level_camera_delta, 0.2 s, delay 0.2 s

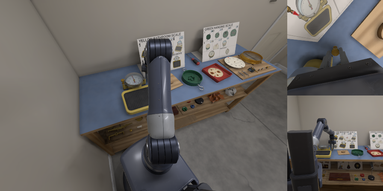R 44 632 677, 1 100 -1, 99 -1 -16, 27. Base. Camera 675, 0 79 61, 100 0 0

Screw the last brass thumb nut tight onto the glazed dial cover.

R500495500500500500491 B500500500
